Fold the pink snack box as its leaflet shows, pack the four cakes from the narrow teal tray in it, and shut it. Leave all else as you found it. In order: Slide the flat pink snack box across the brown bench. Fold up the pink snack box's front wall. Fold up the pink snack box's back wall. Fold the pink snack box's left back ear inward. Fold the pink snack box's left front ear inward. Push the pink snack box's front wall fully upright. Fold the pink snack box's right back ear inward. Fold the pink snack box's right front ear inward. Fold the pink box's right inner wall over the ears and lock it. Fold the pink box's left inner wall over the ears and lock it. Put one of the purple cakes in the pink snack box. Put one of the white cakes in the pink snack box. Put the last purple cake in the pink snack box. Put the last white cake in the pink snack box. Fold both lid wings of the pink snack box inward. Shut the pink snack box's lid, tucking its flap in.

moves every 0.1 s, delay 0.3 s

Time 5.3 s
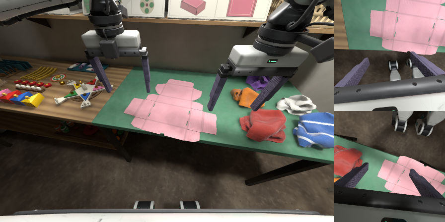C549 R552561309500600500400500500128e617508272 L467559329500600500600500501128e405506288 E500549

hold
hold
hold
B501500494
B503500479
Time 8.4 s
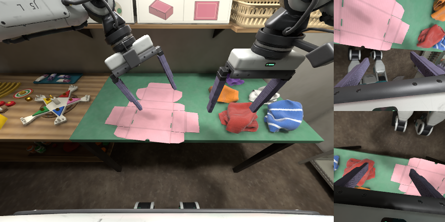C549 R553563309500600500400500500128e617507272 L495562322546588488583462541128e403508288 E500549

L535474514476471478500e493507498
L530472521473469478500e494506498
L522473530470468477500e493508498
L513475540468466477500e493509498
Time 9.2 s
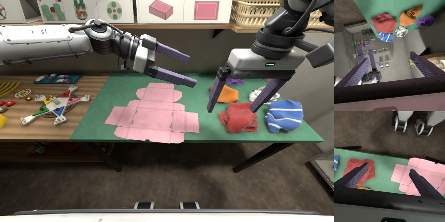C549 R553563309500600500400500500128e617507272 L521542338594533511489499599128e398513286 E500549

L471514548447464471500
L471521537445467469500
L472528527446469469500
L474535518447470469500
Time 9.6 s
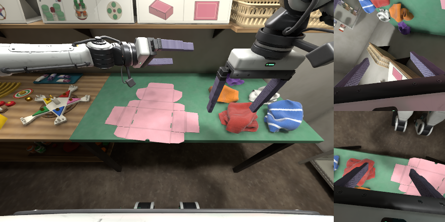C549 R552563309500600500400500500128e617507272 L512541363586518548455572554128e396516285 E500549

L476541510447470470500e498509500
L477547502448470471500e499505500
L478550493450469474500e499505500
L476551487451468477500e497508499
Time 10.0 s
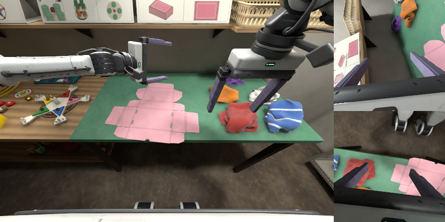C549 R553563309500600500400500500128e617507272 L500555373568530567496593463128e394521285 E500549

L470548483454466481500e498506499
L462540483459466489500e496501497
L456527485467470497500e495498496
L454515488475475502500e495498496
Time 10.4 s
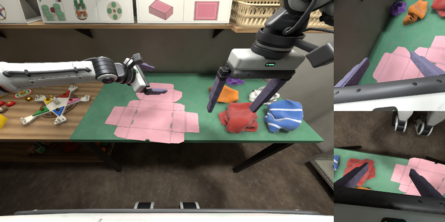C549 R552563309500600500400500500128e617507272 L489578370553557563555534423128e394525285 E500549

L454507489481479505500e497496497
L457502488484482507500e496495496
L460498486485485507500e497496497
L464496484486487506500e497496497
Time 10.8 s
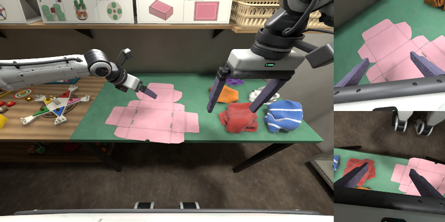C549 R552563309500600500400500500128e617507272 L470589363531582549586499448128e391526284 E500549

L469496483488488505500e497497497
L473495483489489505500
L477494484490491504500
L481494485491492503500
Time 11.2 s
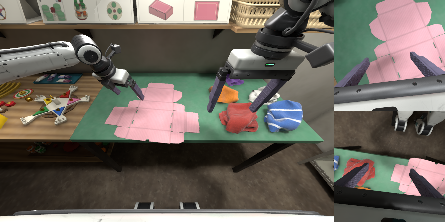C549 R552563309500600500400500500128e617507272 L453588355513593534595497470128e389524282 E500549

L484495486492493503500
L487495489494495502500e499501499
L491496491495497502500e499501499
L494498493496498502500e500501500
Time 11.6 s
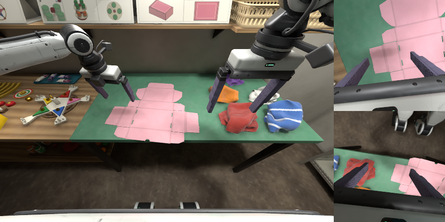C549 R553563309500600500400500500128e617507272 L443586348505598521599499484128e388522280 E500549

L497498497
hold
hold
R499502500500502500460 L500501501500500500460
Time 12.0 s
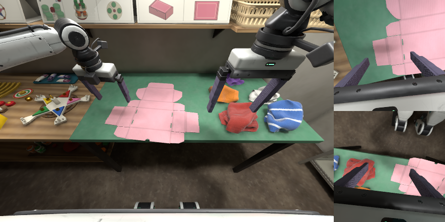C549 R553563309500600500400500500128e617507272 L439584344501599514599500489128e388522280 E500549

R493509501500513500460 L500505508500500500460
R486518503500525500460 L500509516500500500460
R484522504500530500500 L499510519
R484521503500531500460 L499510520500500500460
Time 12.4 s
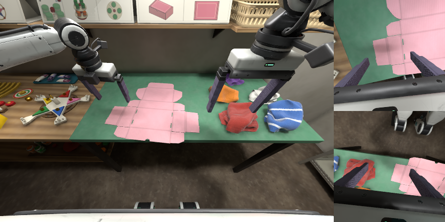C549 R552564309500600500400500504128e617507273 L439584345501599514599500489128e388522280 E500549

R484521503500531500460e489498510 L499510519500500500460
R483521503500530501460 L499510519501500500460
R483521504501530501460 L498510519501499500460
R484521503501531500465 L499510519501499500469
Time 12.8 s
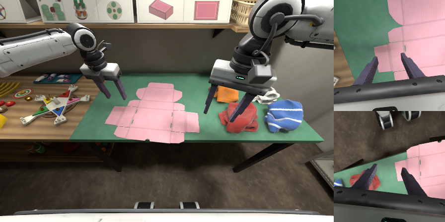C549 R545573310501600500412501548065e613508277 L439589353502599513599500489061e392524284 E500549

R484521503500531500500 L499511518
R484521504500531501500e486501511 L499511517
R484521504500531501500 L499515514
R483522503500530500500 L499518511500500500500
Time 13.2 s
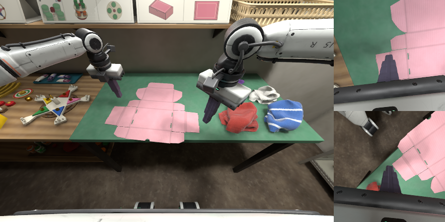C549 R537583312501600500444500583000e607508282 L438594362502599514599500490000e397526288 E500549

R484525503501530500500 L500520506
R486530503501528501500 L500520502
R491538501500517501500 L500521501e501507500
R496543500500507500500 L500520501e501505500
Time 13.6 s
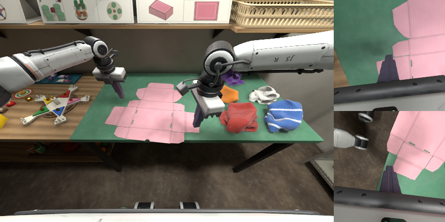C549 R530593313501600499488501599000e600510288 L438601367502599513599499490000e402530291 E500549

R499528500 L501512500
R500508500
hold
R500500500
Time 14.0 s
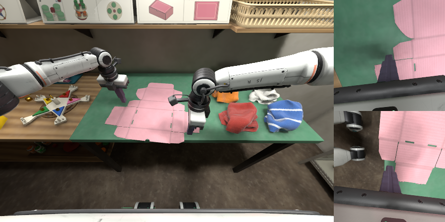C549 R527610314501600499511501599000e594516293 L438610368502599513599500490000e403533292 E500549

R500501500 L499501500
R500505500 L499506499
R499510500 L500511499
R499513500 L500513499
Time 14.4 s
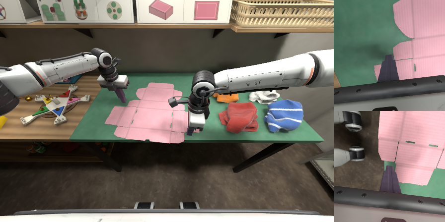C549 R527610314500600500511500599000e594518293 L438610368502599514599500490000e403534292 E500549

R499512501e497502502 L501511499
R497507503 L503507496
R497501505 L506502492
R507500497500498500500 L511500483500499500500
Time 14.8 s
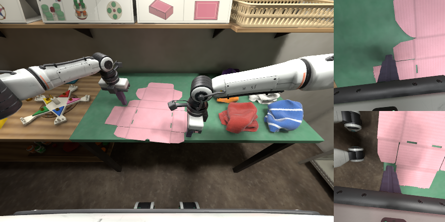C549 R526614314500600500511500599000e594520294 L438614367502599514599500490000e403536292 E500549

R519500487500497500500 L516500476500497500500
R524500483500497500500 L519500472499497500500
R524500484500496500500 L520500472499497500500
R524500485500496500500 L520501473499496499500
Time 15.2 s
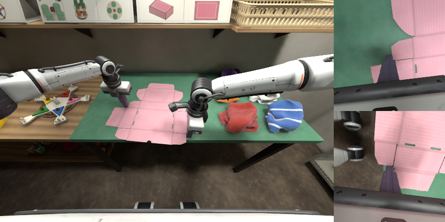C549 R528616313500600500509500600000e593520294 L441615362501599514600500491000e401536290 E500549

R524500484500497500500 L520501472499497499500e495495497
R524499483500497500500e523498482 L520500471499497499500e497496497
R522499485500497500500e521497483 L519500473499497499500e499499499
R513500491 L511501485
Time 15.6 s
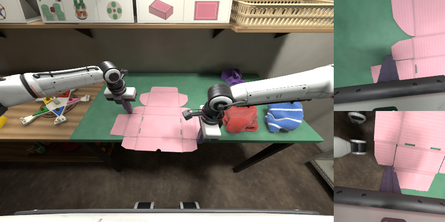C549 R539616306500600500503500600000e604519288 L450615350500599514600500497000e398535288 E500549

L504501495
hold
hold
R503489499 L496490506
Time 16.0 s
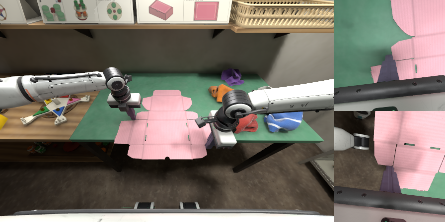C549 R547616301500600500500500600000e613519281 L456616341500599515600500500000e397534288 E500549

R506478496501499501540 L494478511499500500540
R499471495502500500540 L504470505499500500540
R486471496505500500540 L519470493499500500540
R473481494509500500540e482482511 L532481486499500500540
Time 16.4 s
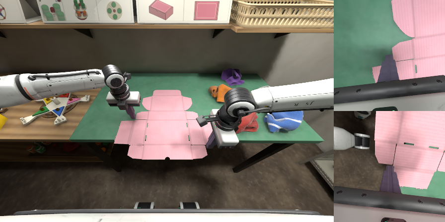C549 R548612300500600500500500600000e614518280 L455612343500599514600500500000e397534288 E500549

R464493491513500499540e469485523 L541493482498500500540
R460499489514500500534e458489528 L545499481497500500540
R459500488514500501500e450492529 L546499481497500500540
R460500488515500500500 L546499480498500500535
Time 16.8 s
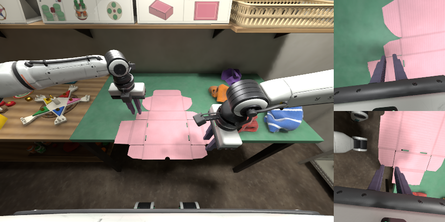C549 R540602298500599512500488599042e612512280 L465602339500599512600500500032e400529290 E500549

R462503489514500500500 L544502481498500500500e534499512
R470516494510500501500 L533517485e527506509
R480528499505500501500 L521528491499500499500
R490525504 L511521496499500499500
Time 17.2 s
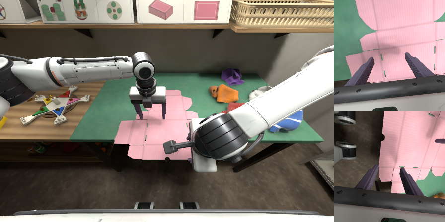C549 R522602292501594534499466594066e589508293 L486602330500600508600500500096e414529297 E500549

R498515505 L503508499
R501506503
hold
hold
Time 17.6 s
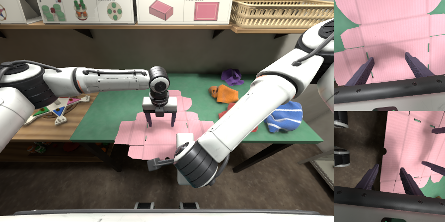C549 R514613292501591540500460591066e571515299 L494611327500600507600500500096e424533299 E500549

hold
R500500497 L499500497
R500501496 L499501495
R500505500 L500507496
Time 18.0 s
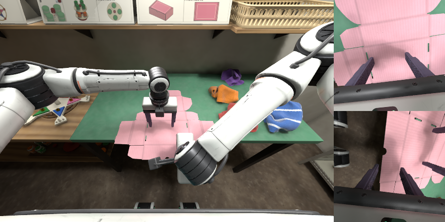C549 R514613293500592540500460592066e571516300 L494611327500600507600500500096e423533300 E500549

R501508506 L500514498500499500500
R501509509 L500516500
R500508510 L500514501
R499503509 L500511500
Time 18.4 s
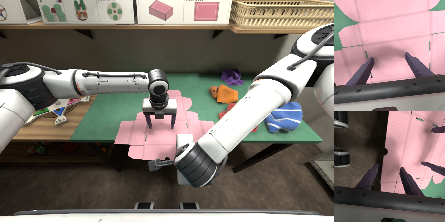C549 R514615293500592540500460592066e571517300 L494613325500600507600500500096e423534299 E500549

R499497510500500501500
R500489508500500502500
R500481509501500504500
R500478512500500509500
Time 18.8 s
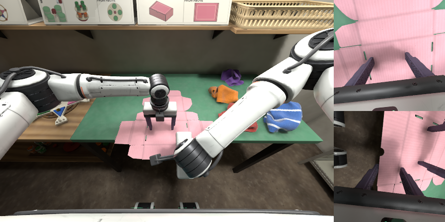C549 R514617297500592540500460592066e572519300 L494616326500600507600500501096e423536300 E500549

R499477516498500513500
R499479520497500515500
R499482522496500516500e550496475
R501486525496499516500 Le500503500
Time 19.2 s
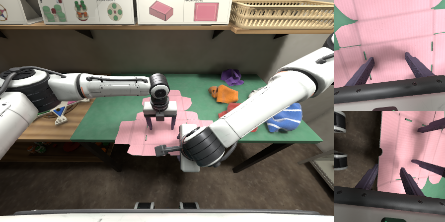C549 R515610299491592538503462592067e581515298 L494616326500600507600500502096e424536300 E500549

R503491528496499515500
R504499530495498514500
R503506531495498512500
R502512528495498507500
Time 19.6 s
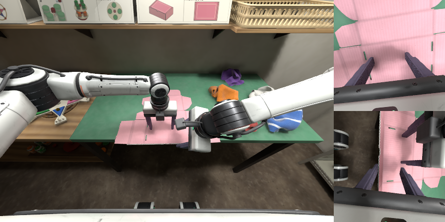C549 R514602308469590531509470595066e603513288 L494615326500600507600500502096e424535300 E500549

R501516523496498503500
R501512515498499501500
hold
hold
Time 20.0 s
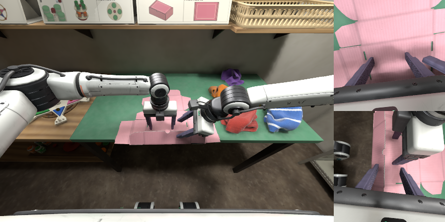C549 R515605319454586522510481598066e612518282 L494615326500600507600500502096e424535300 E500549

hold
hold
hold
hold
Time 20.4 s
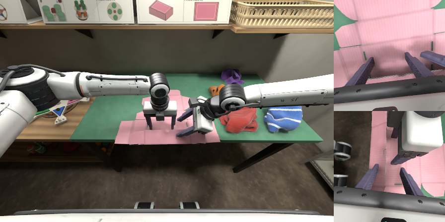C549 R515606320453586519509483598067e611520283 L494615326500600507600500502096e424535300 E500549

hold
hold
hold
R506484498502500499540
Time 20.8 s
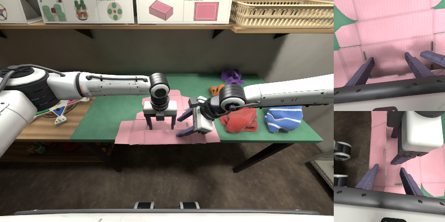C549 R515607320453586519509483598067e611520283 L494615326500600507600500502096e424535300 E500549

R511466491501500499540e515481482
R516461492499501502540e521484475
R520467496497502505540 L499509497
R521481502493502508540 L497500487498501500500
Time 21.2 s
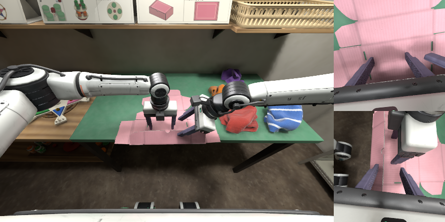C549 R516604319454586520509483598066e613519281 L494615326500600507600500502096e424535300 E500549

R520494507491503511535 L495491475496501500500
R519498510490503513500 L495490467496501499500
R519498510490503513500 L496497464496501500500
R519499510490504513500 L498507474497500500500
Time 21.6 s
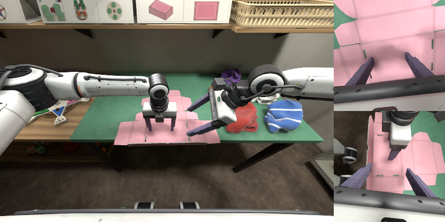C549 R525590318446583515514491599106e622517270 L493614322500600505600500501096e423535299 E500549

R519500509490504513500 L499513488499500500500e501503500
R519499509490504513500 L500510496505500500500
R519498510490504513500 L500504500512500500500
R518499510490504513500 L500504500515500500500
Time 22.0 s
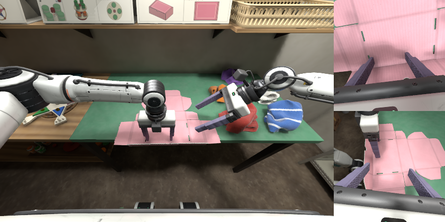C549 R534589322431572507519510598120e628525263 L492615309500600501600500501096e418535298 E500549

R517501511490504512500 L500504500515500500500
R510511518493503510500 L500504500515500500500
R502519522495502507500 L500504500515501500500
R498515515 L500504501514501500500
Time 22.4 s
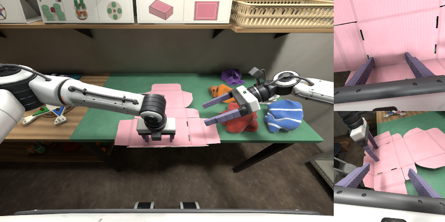C549 R542588326418557501521529593120e630531260 L492615309500598520600500501096e419534298 E500549

R496507505 L500504501513500500500
R486509501e496499506 L500503501508500500500
R474515500
R468518501
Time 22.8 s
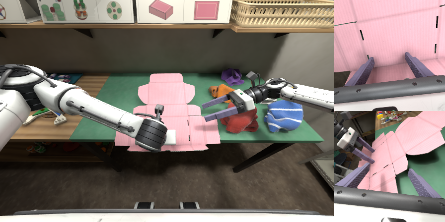C549 R543594333413550499520537591120e626537266 L492615309500590543600500501096e422534299 E500549

R468520500
R468519500
R471517500 L500503501499500500500
R482511500 L500503501492500500500
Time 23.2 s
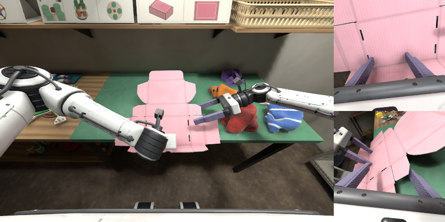C549 R532600333413550499520537591120e623539271 L492615309500588547600500501095e424535300 E500549

L500503501484500500500e489493498
Re501498499 L499503502481500500500
L499503502482500500500
L499504502482499500500
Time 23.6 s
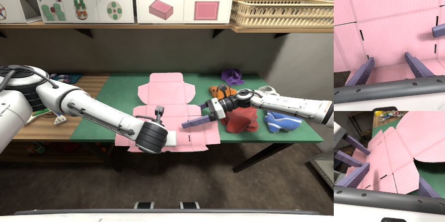C549 R522606333413550499520536591120e618542276 L492615309500592539600500501096e422534299 E500549

L500503505484499500500
L500493518494499500500
L499485533506499500500
L500491536510500500500
